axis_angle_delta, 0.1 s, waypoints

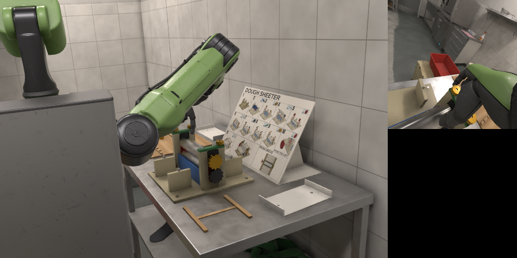R 520 -406 167, -1 10 -99, 66 75 7, 49, tips 15 4 125, 16 93 125, 6 43 74, -10 40 66. Base. Camera -683 -71 533, 91 -29 -28, -32 -94 -6

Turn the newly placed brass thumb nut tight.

position: 0.8 -1.2 0.1; rotation: -0.79 0.03 -0.62 0.3; gripper: 4.7; thumb: 0.0 0.0 0.0; index: -0.2 -0.4 0.1; middle: 0.0 0.0 0.0; ring: 0.0 0.0 0.0
base: 0.0 0.0 0.0
